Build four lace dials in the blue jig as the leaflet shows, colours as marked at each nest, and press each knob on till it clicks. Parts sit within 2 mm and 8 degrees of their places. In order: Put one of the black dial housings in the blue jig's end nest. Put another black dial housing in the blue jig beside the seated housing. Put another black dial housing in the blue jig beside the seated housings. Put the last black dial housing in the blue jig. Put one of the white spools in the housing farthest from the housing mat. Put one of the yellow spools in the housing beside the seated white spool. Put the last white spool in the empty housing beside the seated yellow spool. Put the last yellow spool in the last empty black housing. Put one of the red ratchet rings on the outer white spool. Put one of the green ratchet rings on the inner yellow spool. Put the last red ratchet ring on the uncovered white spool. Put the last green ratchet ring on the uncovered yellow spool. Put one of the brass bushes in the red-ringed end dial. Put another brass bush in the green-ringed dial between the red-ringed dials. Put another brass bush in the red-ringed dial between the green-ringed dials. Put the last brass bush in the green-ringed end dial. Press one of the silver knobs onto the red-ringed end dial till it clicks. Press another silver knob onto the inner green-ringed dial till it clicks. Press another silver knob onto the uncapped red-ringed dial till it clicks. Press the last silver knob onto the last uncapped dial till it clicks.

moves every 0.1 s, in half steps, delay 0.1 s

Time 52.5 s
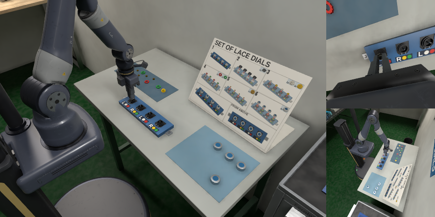C540 R454665467500600501565500424012e432529439

R500510500
R498510499
R500512500
R501512498
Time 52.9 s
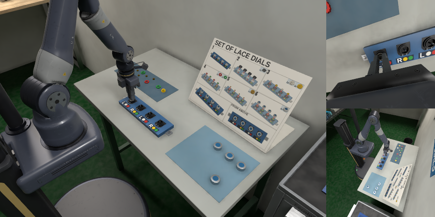C540 R454667467500600501565500424012e433531440

R500510500
hold
R501500498
hold
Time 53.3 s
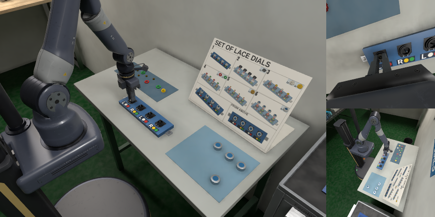C540 R454669467500600501565500424012e434532442

hold
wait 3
R500500500500500500513
hold
hold
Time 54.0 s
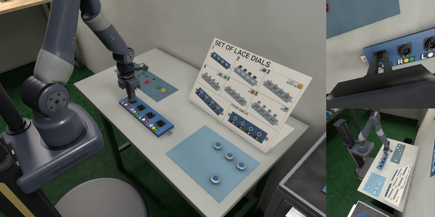C540 R454669467500600501565500424024e434532442

hold
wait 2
R499484498
R502468501
R522462510
